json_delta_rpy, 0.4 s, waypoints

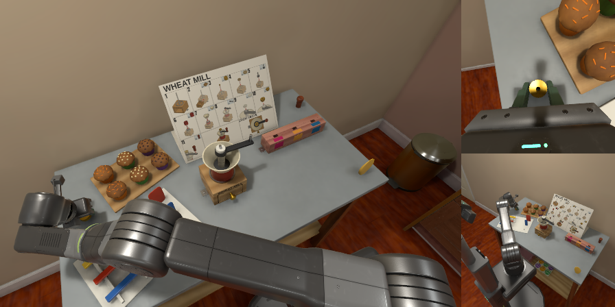R 608 607 23, 37 0 -93, 0 -100 0, 35. Base. Camera 116 281 764, 58 -22 -79, -38 -93 -1

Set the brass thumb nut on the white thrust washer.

{"arm": {"position": {"x": -1.0, "y": -9.9, "z": 65.1}, "rotation": {"roll": 0.0, "pitch": 0.0, "yaw": 0.3}, "grip": 0.28}}
